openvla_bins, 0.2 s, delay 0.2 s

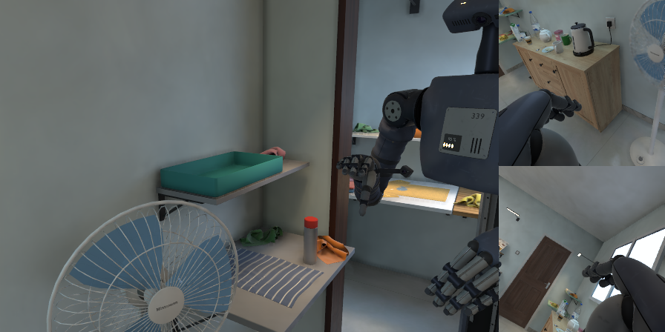R 242 57 785, -33 65 -68, -25 -76 -60, 96, tips 15 -12 123, 21 106 124, 4 106 125, -13 107 122, -28 104 102. L 314 179 538, -30 81 50, 87 2 50, 96, tips 15 12 123, 21 -106 124, 4 -106 125, -13 -107 122, -28 -104 102. Base. Camera 1419, 0 -98 -21

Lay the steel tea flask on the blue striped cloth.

128 128 128 128 128 128 255 128 128 128 128 128 128 128 128 128 128 128 128 128 128 128 128 128 128 128 128 128 255 128 128 128 128 128 128 128 128 128 128 128 128 128 128 128 128 128 102
